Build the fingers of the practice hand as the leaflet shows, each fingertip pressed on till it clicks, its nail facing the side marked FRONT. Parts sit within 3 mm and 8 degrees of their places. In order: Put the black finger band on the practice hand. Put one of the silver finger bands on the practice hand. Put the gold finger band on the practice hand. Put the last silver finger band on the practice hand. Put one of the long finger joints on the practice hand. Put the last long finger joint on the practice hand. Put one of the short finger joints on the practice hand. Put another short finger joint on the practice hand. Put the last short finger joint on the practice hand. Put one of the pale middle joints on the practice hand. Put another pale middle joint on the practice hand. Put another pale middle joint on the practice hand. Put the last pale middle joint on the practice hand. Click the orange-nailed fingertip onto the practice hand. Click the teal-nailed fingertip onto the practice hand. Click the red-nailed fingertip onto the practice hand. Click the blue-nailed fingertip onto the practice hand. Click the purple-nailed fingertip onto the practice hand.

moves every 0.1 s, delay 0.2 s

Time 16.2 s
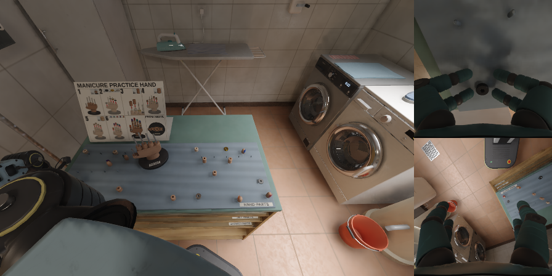C549 R588543262500600500412500547112t519434631i519566631m481566631r481434631e601502188 L359656309500600500599500488028t519522610i519478609m481478609r481522609e384558251 E529549

hold
Lt500495500i500505500m500505500r500495500
L501500499
Lt500495500i500505500m500505500r500495500
Lt500494500i500505500m500505500r500495500
Lt500495500i500505500m500505500r500495500
Lt500495500i500505500m500501500r500499500
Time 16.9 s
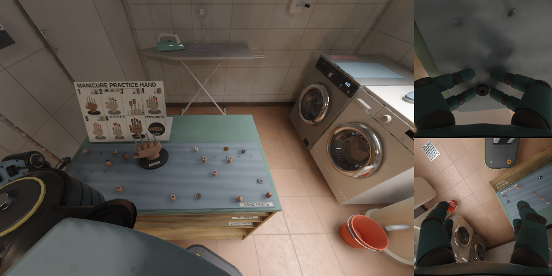C549 R588543262500600500412500547112t519434631i519566631m481566631r481434631e601502188 L359656309500600501599500488018t519517610i519482609m481482609r481517609e384558251 E529549

Lt500495500i500505500m500499500r500501500
Lt500495499i500505500
Lt500495499i500505500m500500499
Lt500495500i500505500
Li500505500
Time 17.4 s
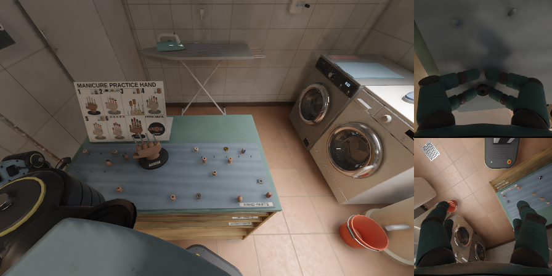C549 R588543262500600500412500547112t519434631i519566631m481566631r481434631e600502188 L359656309500600501599500488003t519508609i519490609m481483610r481517610e384558251 E529549

Lt500500499i500501499m500502499r500498499
Lt500499498i500503497m500504498r500495498
Lm500505497r500495497
Lt500498498i500504497r500495497
Lt500498499i500503498m500504498r500496498
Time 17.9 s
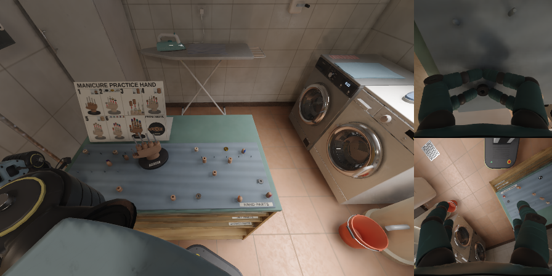C549 R588543262500600500412500547112t519434631i519566631m481566631r481434631e600502188 L359656309500600501599500488000t519506608i519493609m481484609r481516609e384558251 E529549

hold
Lt500498499i500503498m500503499
Lt500497498i500504497m500504498r500497498
Li500505497m500505498r500496498
Lt500497498i500505496r500495498
Lt500497498
hold
L500497500
L500492500
L500482499m500505497
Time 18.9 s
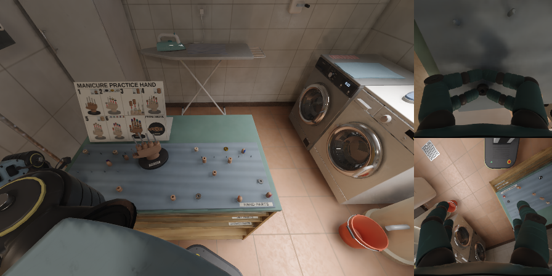C549 R588543262500600500412500547112t519434631i519566631m481566631r481434631e600502188 L359656309500600500599500488000t519505608i519493608m481486608r481513608e384558251 E529549

L501473499i500505497r500495497
L506462501500501500500m500505497e501485487
L513455505500502500500e501484487
Re501500500 L528452514499504500500e502482491
L544452523499507500500e501481497
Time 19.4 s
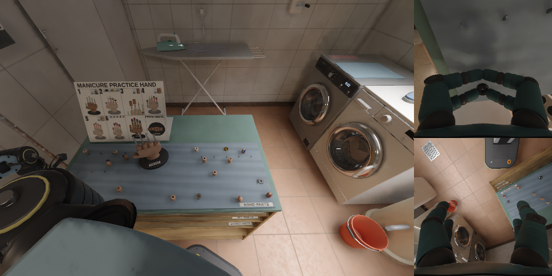C549 R588543262500600500412500547112t519434631i519566631m481566631r481434631e600501188 L360646309500600501599500488000t519505608i519493608m481486608r481513608e385552247 E529549

L557455530500509500500e499486508
L565458533500511500500e498490514
L568461534500512499500e498493521
Re499502500 L569462535500513499500e497497528
L570463534499514499500e497501534
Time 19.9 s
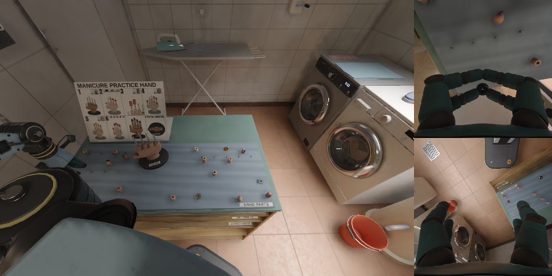C549 R588544262500600500412500547112t519434631i519566631m481566631r481434631e601502188 L379628320499600501597501477000t519505608i519493608m481486608r481513608e384547249 E529549

L570462535500514499500e498501540
L571463535500514499500e500503547
L571465535500514499500e503506553
L572467535500514499500e508508560
L572471536500513500500
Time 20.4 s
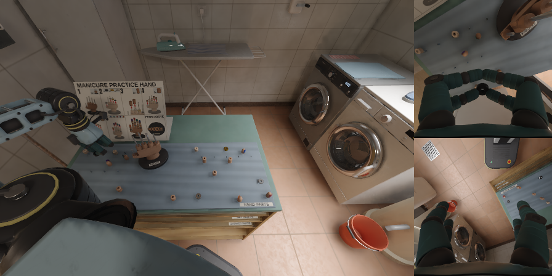C549 R588543262500600500412500547112t519434631i519566631m481566631r481434631e600501188 L407612335500600500591500459000t519505608i519493608m481486608r481513608e383547265 E529549

L574478536500512500500
L573487536500511499500
L566500532500509499500
L554512526501506499500
L535520516501504500500
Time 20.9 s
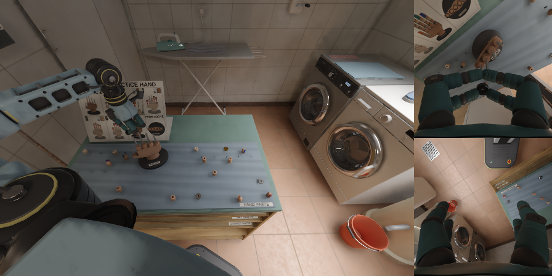C549 R588543262500600500412500547112t519434631i519566631m481566631r481434631e600501188 L436603351500600499583500444000t519505608i519493608m481486608r481513608e391550292 E529549

L518523508
L507518502
hold
hold
hold
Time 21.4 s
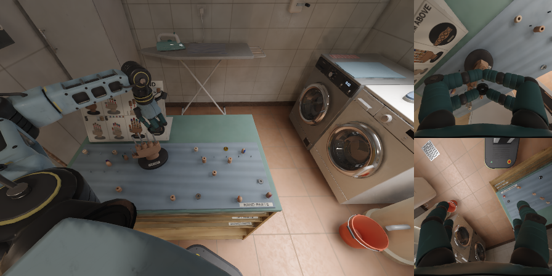C549 R587543262500600500412500547112t519434631i519566631m481566631r481434631e600502188 L447610357499600500580500440000t519505608i519493608m481486608r481513608e396552300 E529549

hold
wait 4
L499499498
hold
hold
hold
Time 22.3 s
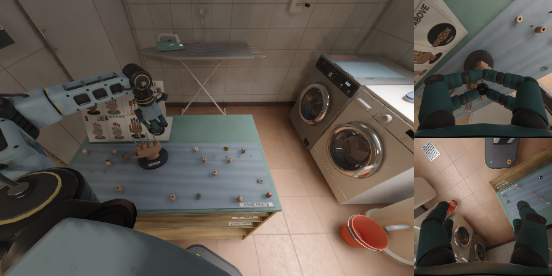C549 R588543262500600500412500547112t519434631i519566631m481566631r481434631e600502188 L447611356500600500580500440000t519505608i519493608m481486608r481513608e396552300 E529549

L500502498501500499500
L500505498
L500508498
L500509498500500499500
L500510499
L500512499
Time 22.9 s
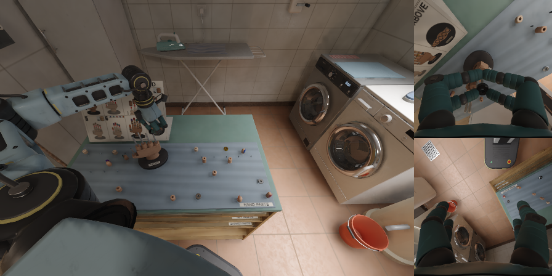C549 R588543262500600500412500547112t519434631i519566631m481566631r481434631e600502188 L447613356501600501580500440000t519505608i519493608m481486608r481513608e395552299 E529549

L500518499
L500524498
L500527498
L500527498
L499523498
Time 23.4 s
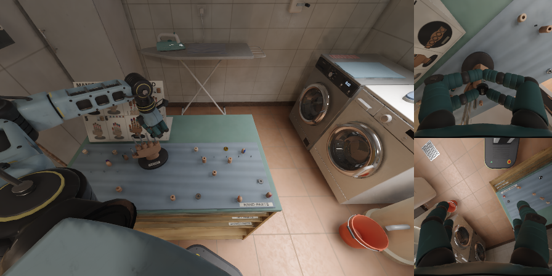C549 R588543262500600500412500547112t519434631i519566631m481566631r481434631e600502188 L447620356501600501580499440000t519505608i519493608m481486608r481513608e396553300 E529549

L499517499
L499510498
L500504498
hold
hold
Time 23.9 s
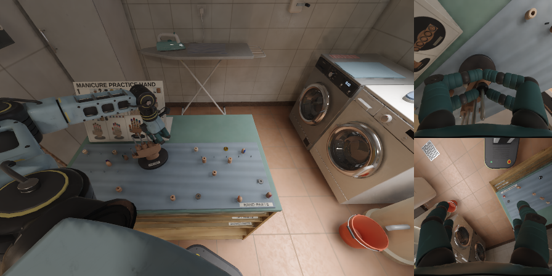C549 R588543262500600500412500547112t519434631i519566631m481566631r481434631e600502188 L447628356501600501580499440000t519505608i519493608m481486608r481513608e396554300 E529549

hold
Lt500502499i500500498m500502498r500498498
Lt500510501i500491500m500497500r500504500
Lt500515501i500485501m500493501r500508501
Lt500514501m500492501r500509501
Lm500494501r500506501
hold
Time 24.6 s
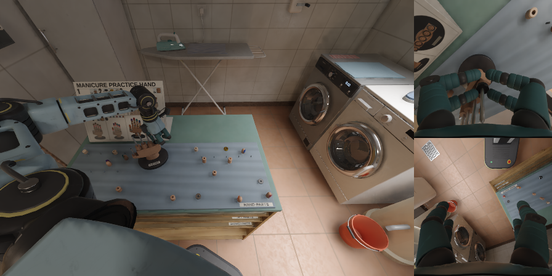C549 R588543262500600500412500547112t519434631i519566631m481566631r481434631e600502188 L447628356501600501580499440016t519516609i519484609m481482608r481517608e396554301 E529549

hold
L500498499
L500494499
L500487499
L500476499
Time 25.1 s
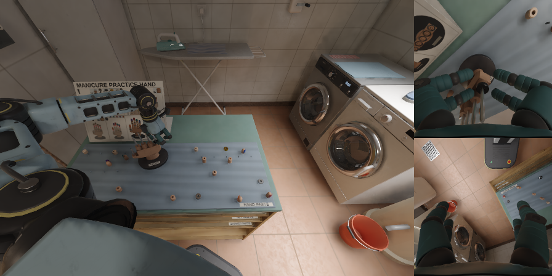C549 R588543262500600500412500547112t519434631i519566631m481566631r481434631e600501188 L447628356501600501580499440027t519522609i519478609m481478609r481521609e396554300 E529549

L500465499
L500457499
L500454498
L502457496
L506464492500499500500
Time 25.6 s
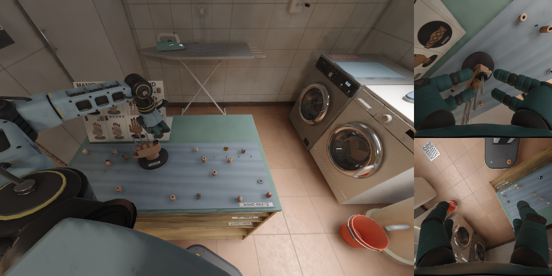C549 R588543262500600500412500547112t519434631i519566631m481566631r481434631e600502188 L447614356501600501580500440027t519522609i519478609m481478609r481521609e395552299 E529549

L516480482500496500500
L526497471500494500500
L537514461499490500500
L544526453499487500500
L547534449499484500500
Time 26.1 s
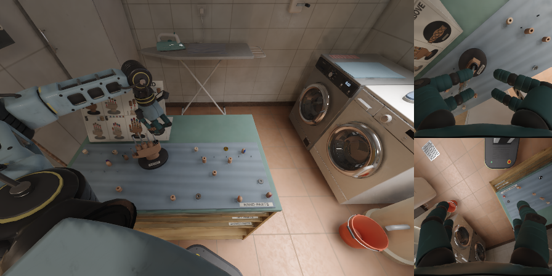C549 R588543262500600500412500547112t519434631i519566631m481566631r481434631e600501188 L454608349501600502583500445027t519522609i519478609m481478609r481521609e395552299 E529549

L548538447499483500500e516510520
L548539445499482500500e521511524
L548539445499481499500
L548539446499481499500
L547540447499483499500
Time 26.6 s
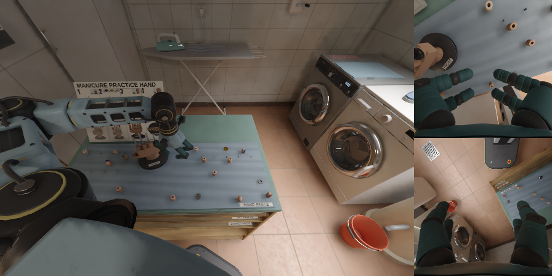C549 R588543262500600500412500547112t519434631i519566631m481566631r481434631e600502188 L474623328500600501594501466027t519522609i519478609m481478609r481521609e402556307 E529549

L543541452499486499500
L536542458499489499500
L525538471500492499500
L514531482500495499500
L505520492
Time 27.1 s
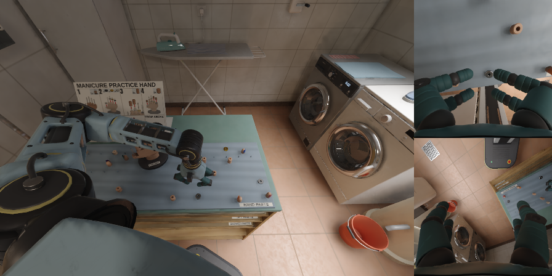C549 R587543262500600500412500547112t519434631i519566631m481566631r481434631e600502188 L490640310499600500599501485027t519522609i519478609m481478609r481521609e417567317 E529549

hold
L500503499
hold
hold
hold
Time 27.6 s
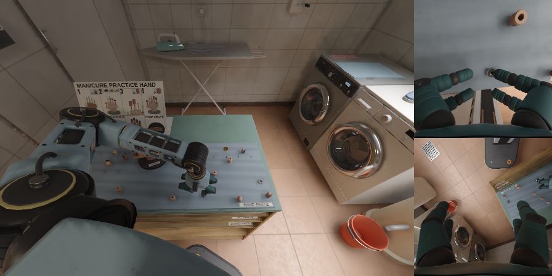C549 R588543262500600500412500547112t519434631i519566631m481566631r481434631e600502188 L492645309500600500599500487027t519522609i519478609m481478609r481521609e419570317 E529549

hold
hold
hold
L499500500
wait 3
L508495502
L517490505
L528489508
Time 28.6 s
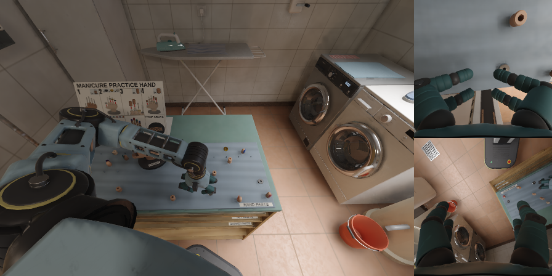C549 R588543262500600500412500547112t519434631i519566631m481566631r481434631e600502188 L492645309500600500599500487027t519522609i519478609m481478609r481521609e419570318 E529549

L533491510e531502513
L527501508e527503510
L518509505
L508510502
hold
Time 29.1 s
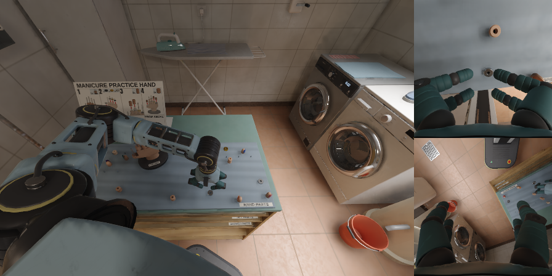C549 R587543262500600500412500547112t519434631i519566631m481566631r481434631e600502188 L502643312500600500599500487027t519522609i519478609m481478609r481521609e429571322 E529549

hold
hold
hold
hold
hold
L499500499
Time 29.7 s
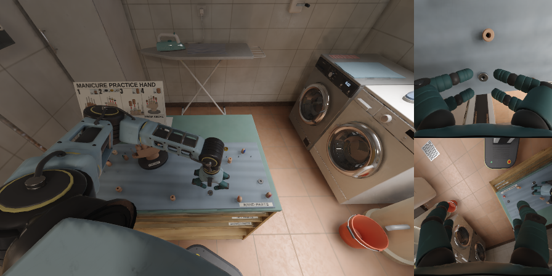C549 R587543262500600500412500547112t519434631i519566631m481566631r481434631e600502188 L504645313500600500599500487027t519522609i519478609m481478609r481521609e430572322 E529549

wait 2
L500507499500499500500
L500515499
L500521499
L500522498
L500519498
L500515499
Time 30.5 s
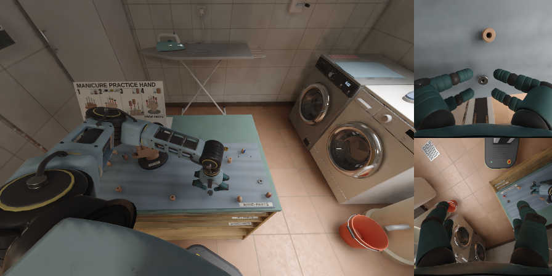C549 R587543262500600500412500547112t519434631i519566631m481566631r481434631e600502188 L504650313500600500599500488027t519522609i519478609m481478609r481521609e431574321 E529549

L499511499
L499508500
L499505499
hold
hold
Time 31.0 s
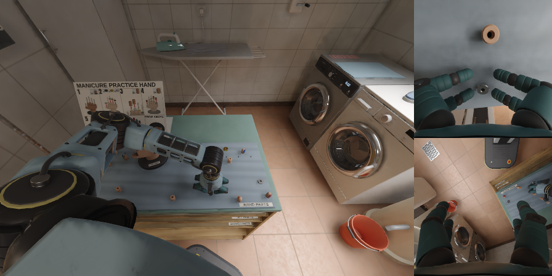C549 R587543262500600500412500547112t519434631i519566631m481566631r481434631e600502188 L504655313500600500599500488027t519522609i519478609m481478609r481521609e432576321 E529549

hold
Lt500495500i500505500m500505500r500495500
hold
Lt500495500i500505500m500505500r500495500
Lt500495500i500505500m500505500r500495500
L500500500t500495500i500505500m500505500r500495500
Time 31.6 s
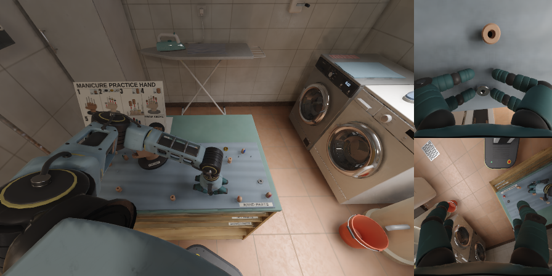C549 R587543262500600500412500547112t519434631i519566631m481566631r481434631e600502188 L504656312500600500599500488020t519518609i519482609m481482609r481518609e432577321 E529549

Lt500495500i500505500m500502500r500501500
Lt500495500i500505500m500499500r500501500
Lt500495500i500505500
Lt500495500i500505500
Lt500495500i500505500
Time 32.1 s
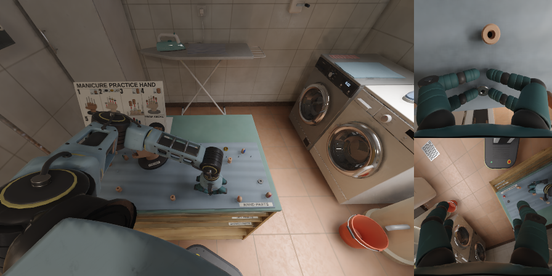C549 R587543262500600500412500547112t519434631i519566631m481566631r481434631e600502188 L504656313500600500599500488005t519511609i519489609m481484609r481516609e432577321 E529549

Lt500499500i500501500m500501500r500499500
Lt500500499i500502498m500503498r500497498
Lt500499498i500503497m500505497r500495497
Lt500499498
Lt500498499i500503498m500504498r500496498
hold
Lt500498499i500503498m500504499r500496499
